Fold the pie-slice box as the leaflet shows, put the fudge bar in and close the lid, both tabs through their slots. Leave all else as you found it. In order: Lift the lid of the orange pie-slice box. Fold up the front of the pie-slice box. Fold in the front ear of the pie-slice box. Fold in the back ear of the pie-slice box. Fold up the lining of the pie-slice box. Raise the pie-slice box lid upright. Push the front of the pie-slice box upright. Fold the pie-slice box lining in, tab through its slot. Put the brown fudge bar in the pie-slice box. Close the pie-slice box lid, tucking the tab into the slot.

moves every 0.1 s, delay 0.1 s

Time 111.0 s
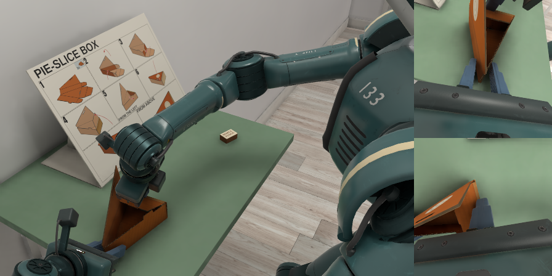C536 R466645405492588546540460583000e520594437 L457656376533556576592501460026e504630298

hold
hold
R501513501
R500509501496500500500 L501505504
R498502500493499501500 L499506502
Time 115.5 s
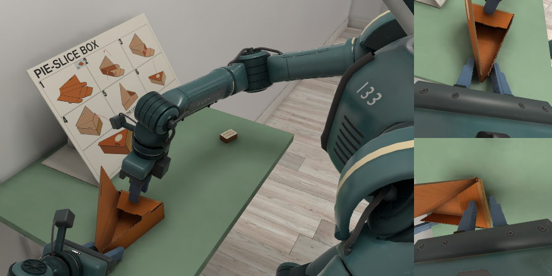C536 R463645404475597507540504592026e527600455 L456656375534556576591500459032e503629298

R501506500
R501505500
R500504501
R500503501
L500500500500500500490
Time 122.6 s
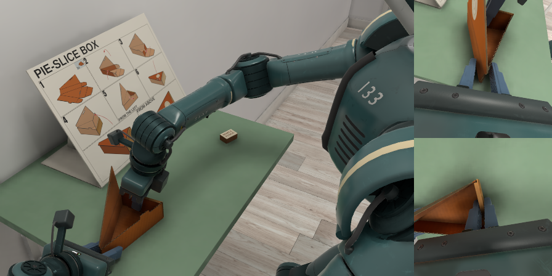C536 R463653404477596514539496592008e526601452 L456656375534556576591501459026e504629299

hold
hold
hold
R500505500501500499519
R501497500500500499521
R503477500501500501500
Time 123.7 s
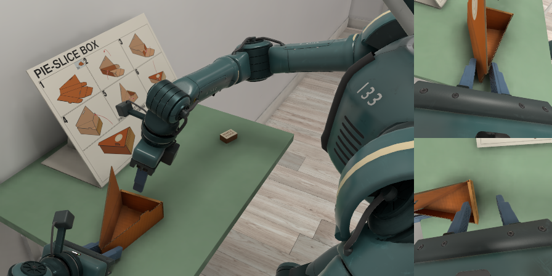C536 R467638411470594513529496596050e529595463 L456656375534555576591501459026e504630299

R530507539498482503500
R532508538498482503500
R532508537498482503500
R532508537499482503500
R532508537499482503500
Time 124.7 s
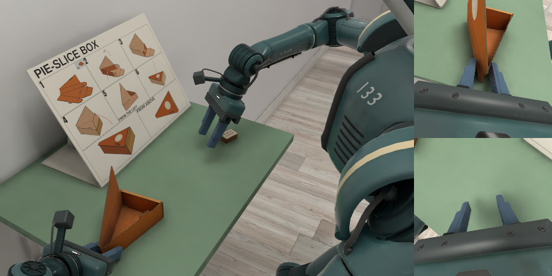C536 R501644453459589482462501593050e588589501 L455656375534555576591501459026e504630299

R532508538499481503500
R530507535499482503500
R519504521499489502500
R506501507
hold
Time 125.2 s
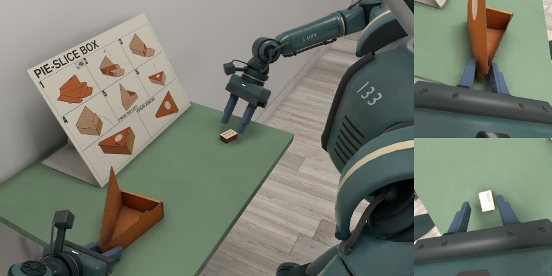C536 R517648471461586468437500578050e609580501 L456656375534555576591501459026e504630299

hold
hold
hold
R500500499
R501500499
hold
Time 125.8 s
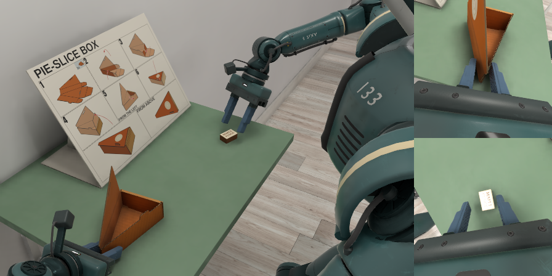C536 R517647471461587468436500577050e609580501 L455656375534555576591501459026e504630299

hold
hold
R497509500
R494517499
R494520499500499500500
R495519499
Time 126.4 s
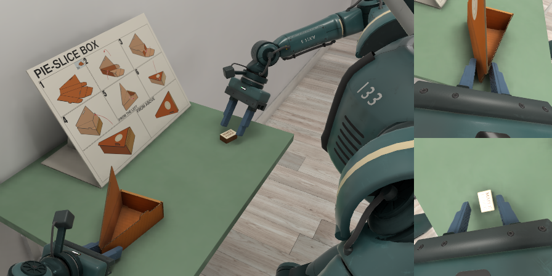C536 R516651471461586468436500577050e608582501 L455656375534555576591501459026e504630299

R496511499
R498504500
hold
hold
R500501500500500500470
hold
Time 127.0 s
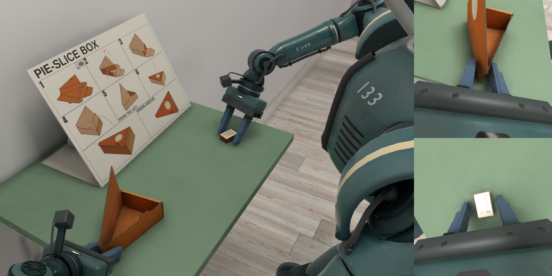C536 R515656470462587468436500577049e605584502 L456656375534555576591501459026e504630299

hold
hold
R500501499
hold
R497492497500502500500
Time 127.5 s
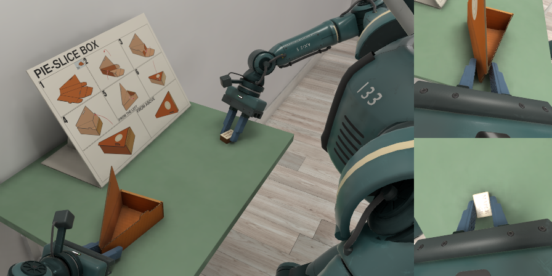C536 R514656471461586468436500577027e605584502 L456656375534555576591501459026e504630299

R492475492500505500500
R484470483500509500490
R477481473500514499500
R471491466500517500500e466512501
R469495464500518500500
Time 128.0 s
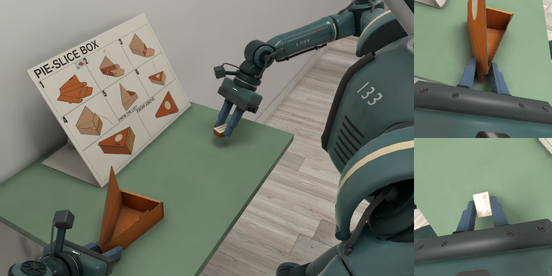C536 R508647463458587473447500585028e601585502 L456656375534555576591501459026e504630299

R469495465500519500500
R470495465500519500500
R470494465500519500500
R470494465500518500500
R470494465500518500500
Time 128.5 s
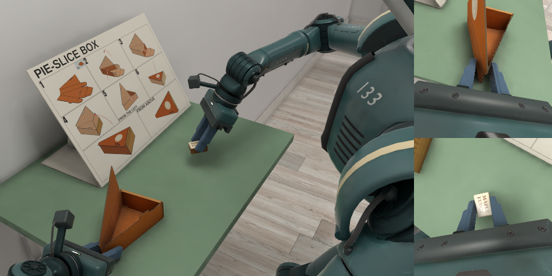C536 R492644443451587489479500598027e576595498 L456656375534556576591501459026e504630299

R471495465500519500500e445511471
R471495465500519500500
R470495464501518500500
R471495464500518500500
R472494464500518500500
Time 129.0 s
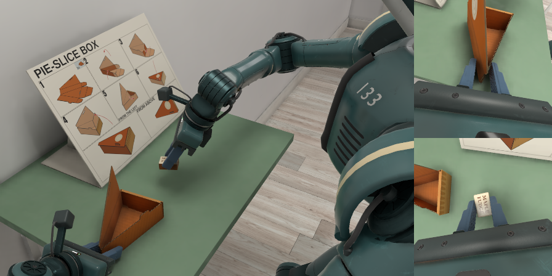C536 R477641426450587505510500600027e546601481 L456656375534556576591501459026e503630299

R473496464500518500500
R476500462500518501500
R480504460500518501500e471494448
R485509458500518500500e473483449
R491508467500513500500e481483461
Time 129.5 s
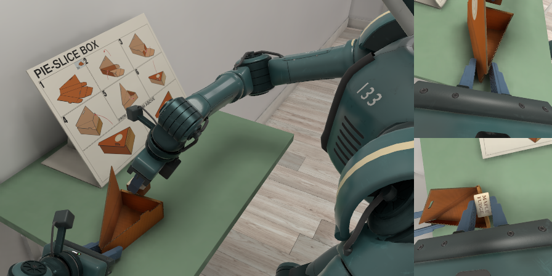C536 R462640403456587523547500588027e526601453 L456656375534556576591501459026e504630299

R496504485500506500500e492492482
R499501497
hold
hold
R500516500
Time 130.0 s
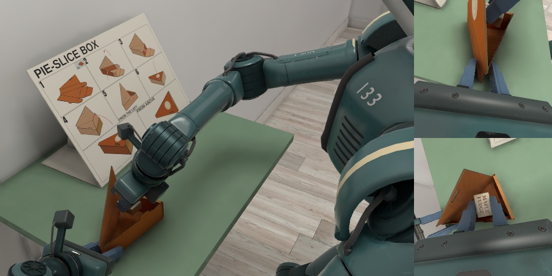C536 R460642394459587528557500582027e521597442 L456656375534555576591501459026e504630299

R500530500
R500530500
R500522500
R500512500
hold
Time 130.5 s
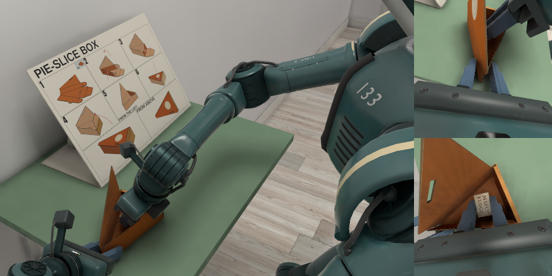C536 R460652394459587528557500582027e523602441 L456656375534555576591501459026e504630299

R500503500
hold
R500500500500500500500
hold
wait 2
R499500500500500500510
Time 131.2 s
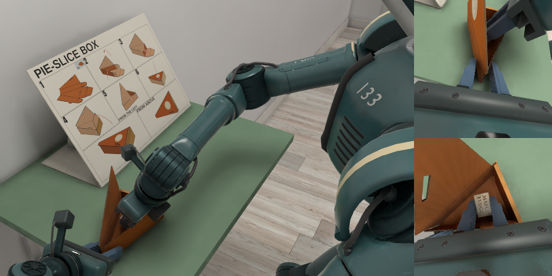C536 R460654394458586529557500582027e523602441 L456656375534555576591501459026e504630299

R499500500500500500508
hold
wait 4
R500501500
R500499500
R505484497
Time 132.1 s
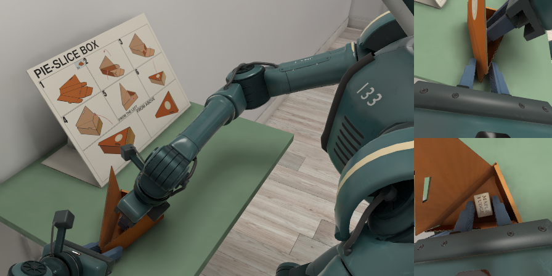C536 R459653394458586529557500582035e523602441 L456656375534555576591501459026e504630299

R510465494500499499511
R508458495500495499500
R501460500500489500500
R496466503500485500500
R493471504500483500500
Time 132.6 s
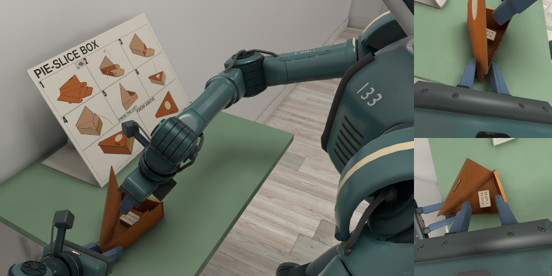C536 R462637392456586525550500587046e521595445 L456656375534555576591501459026e504630299

R489475504500481500500
R485478505500481500500
R477485504499482500500
R469494502499484500500
R469513502500490500500
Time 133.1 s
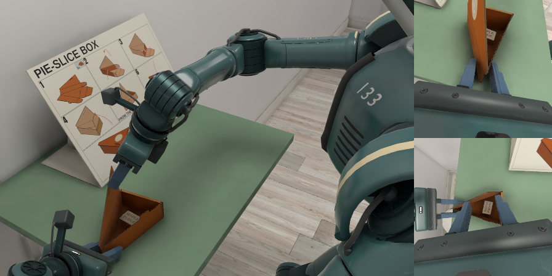C536 R455624394451586509518500598046e522587452 L456656375534555576591501459026e504630299

R475532501500496500500
R485529500
R494513500
hold
hold
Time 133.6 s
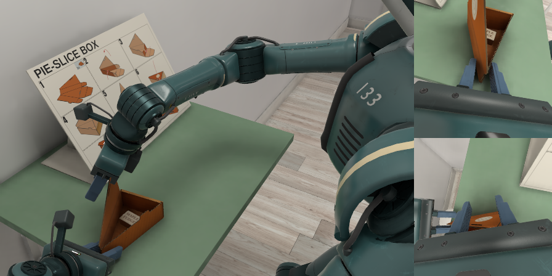C536 R444633395450587504508500600046e522591449 L456656375534555576591501459026e504630299

R510502499
R519504499
R522506499
R521508498
R518511498
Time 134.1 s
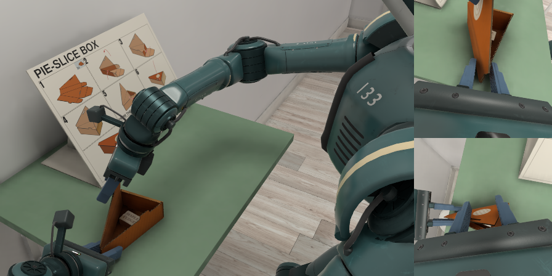C536 R449634395450586504509500600046e523592452 L456656375534555576591501459026e504630299

R514513498
R509515500
R505515500
R502513500
R500510500
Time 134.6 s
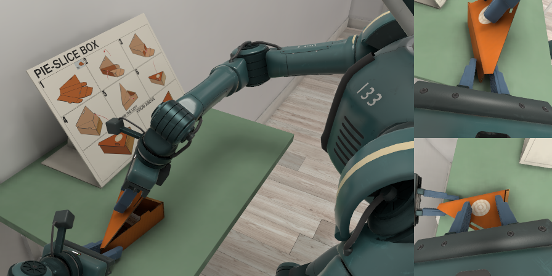C536 R457640394450586504508500600046e525596455 L456656375534555576591501459026e503630299

R499508500
R498506500
R497505500
R497506500 L500503500499500500510
R497506500 L500503500499500500504
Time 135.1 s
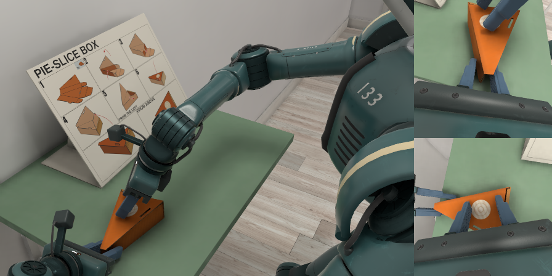C536 R457643394450586504509500600046e526597455 L456656375534556576591501459026e503630299

R496507500 L500503500
R496507500
R496507500
hold
hold
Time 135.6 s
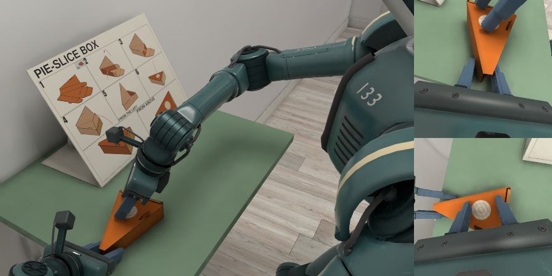C536 R456644394450587504509500600046e526598454 L456657375534556576591501459031e504630299

R501496500500500500524 L499498497500500500539
R506487500 L497493492
R513470500 L491481480
R520457499 L486470469
R523452498 L483466463
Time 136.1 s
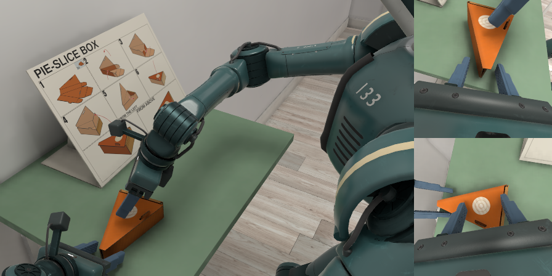C536 R459638394450587504509500600069e526595456 L454653371534556576591500459054e503628296

R522455499 L485469465
R514472499 L491481479
R505490500 L497494493
R500499500
hold
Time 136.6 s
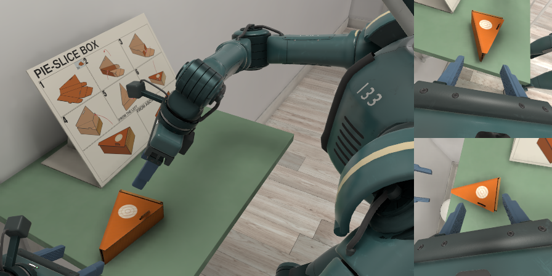C536 R468621393450587504509500600070e525588459 L448641357533556576591500459070e499622291

hold
L500500501
hold
L501499501
hold
hold
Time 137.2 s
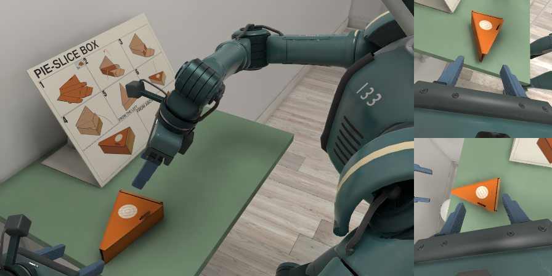C536 R468620393450587504509500600070e525588459 L448640358534556576591500459070e499622291

hold
hold
hold
hold
hold
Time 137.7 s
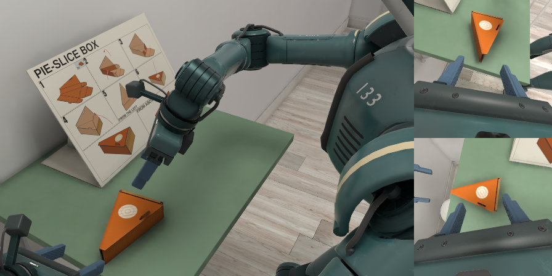C536 R468620393450587504509500600070e525588459 L448640358534556576591500459070e499622291

hold
hold
hold
hold
hold
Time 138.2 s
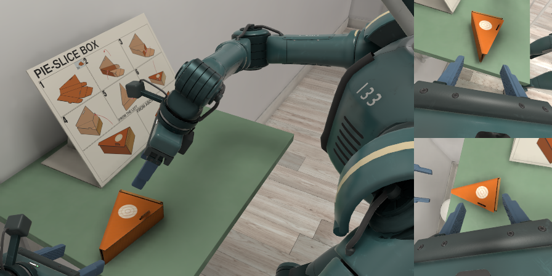C536 R468620393450587504509500600070e525588459 L448640358534556576591500459070e499622291

done
